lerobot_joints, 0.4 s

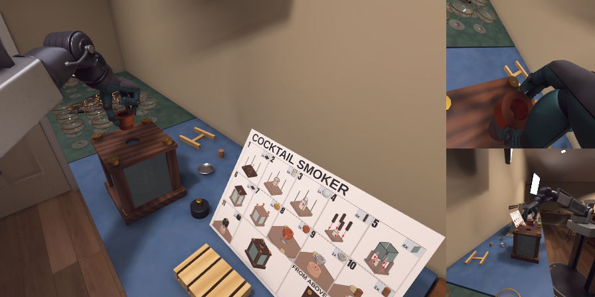R joints -26 102 142 -4 -65 7, 698 317 1140, 0 1 -100, 95 32 1, 47, tips 15 17 122, 24 79 123, 6 79 123, -8 28 65, -17 31 56. Torso joints 706. Base. Camera 366 -294 1457, 65 52 -56, 61 -79 -2
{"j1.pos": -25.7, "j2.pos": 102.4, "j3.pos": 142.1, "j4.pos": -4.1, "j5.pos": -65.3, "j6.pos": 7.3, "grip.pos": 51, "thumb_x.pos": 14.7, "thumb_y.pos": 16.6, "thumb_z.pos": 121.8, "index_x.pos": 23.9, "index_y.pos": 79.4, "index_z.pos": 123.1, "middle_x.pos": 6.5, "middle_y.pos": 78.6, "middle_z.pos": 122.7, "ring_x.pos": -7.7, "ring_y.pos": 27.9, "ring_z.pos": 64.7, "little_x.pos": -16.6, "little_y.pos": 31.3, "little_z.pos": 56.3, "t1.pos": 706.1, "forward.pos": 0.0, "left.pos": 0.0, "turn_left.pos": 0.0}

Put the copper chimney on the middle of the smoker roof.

{"j1.pos": -24.6, "j2.pos": 99.8, "j3.pos": 128.3, "j4.pos": -3.2, "j5.pos": -62.6, "j6.pos": 5.5, "grip.pos": 35, "thumb_x.pos": 17.1, "thumb_y.pos": 43.1, "thumb_z.pos": 114.8, "index_x.pos": 22.5, "index_y.pos": 66.7, "index_z.pos": 122.1, "middle_x.pos": 6.1, "middle_y.pos": 62.9, "middle_z.pos": 118.7, "ring_x.pos": -8.2, "ring_y.pos": 28.4, "ring_z.pos": 63.2, "little_x.pos": -15.9, "little_y.pos": 31.1, "little_z.pos": 57.4, "t1.pos": 706.2, "forward.pos": -0.1, "left.pos": -0.1, "turn_left.pos": 0.0}
